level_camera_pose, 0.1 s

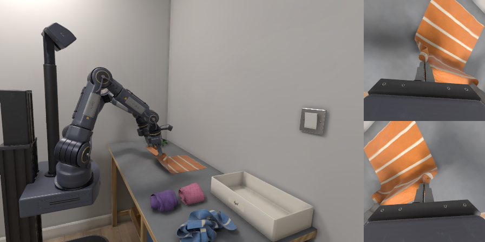R -108 356 1147, 22 95 23, 8 22 -97, 3. L -193 356 1322, 32 95 4, 72 -21 -66, 2. Base. Camera 1231, 1 14 99, 100 -4 0
R473589537522595523508522403003 L452589580532595504572479434002 B500500500

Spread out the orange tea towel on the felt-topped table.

R468594534517597518505518402003 L447594578525597503575483436002
